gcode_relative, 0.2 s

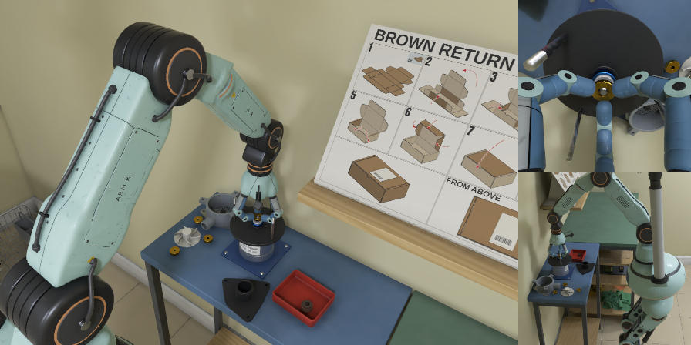R 479 -6 124, -1 0 -100, -7 100 0, 20, tips 0 -19 133, 15 8 132, -15 8 132. Base. Camera -158 -442 834, 66 46 -59, 59 -81 4

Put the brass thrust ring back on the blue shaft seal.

G91 G1 X0.0 Y0.0 Z-5.1 A0.0 B0.0 C0.0 S4.7
